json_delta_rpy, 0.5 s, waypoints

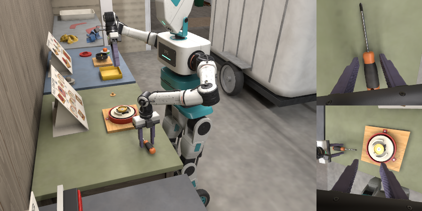R 426 -72 1189, 6 41 -91, -16 -90 -42, 52. L 419 290 878, 0 0 -100, -100 3 0, 51. Base. Camera 885 1314 1745, -40 -77 -50, -89 46 0

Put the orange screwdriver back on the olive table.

{"right": {"position": {"x": -0.1, "y": -0.1, "z": 0.1}, "rotation": {"roll": 0.1, "pitch": 0.0, "yaw": 0.0}}, "left": {"position": {"x": 0.6, "y": -0.2, "z": 78.1}, "rotation": {"roll": 0.0, "pitch": 0.0, "yaw": 0.1}}, "base": {"forward": -0.2, "left": 0.0, "turn_left": 0.0}}
